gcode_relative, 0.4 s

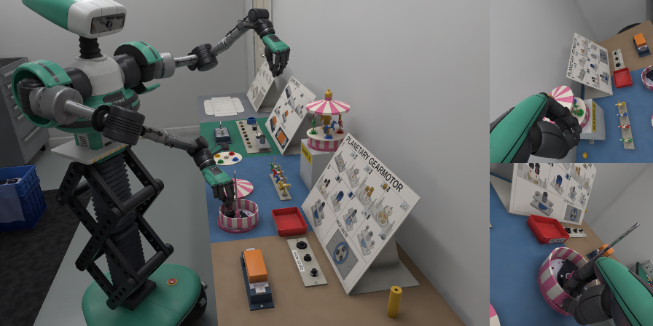R 476 45 843, 19 -11 -98, 89 -39 22, 0, tips 14 38 124, 25 51 125, 8 51 125, -10 43 56, -22 42 51. L 502 399 1212, 1 1 -100, -90 43 0, 0, tips 16 -43 123, 24 -52 125, 6 -50 125, -10 -42 60, -21 -40 55. Base. Camera 1063 -892 1512, -43 79 -43, 89 46 -4

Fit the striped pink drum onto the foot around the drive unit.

T1 G91 G1 X-1.8 Y0.3 Z-3.9 A-0.6 B-1.1 C0.3 S0.0
T1 M100 (middle) 0.3 2.4 1.6
T2 G91 G1 X0.0 Y0.0 Z0.0 A0.0 B0.0 C0.0 S0.4
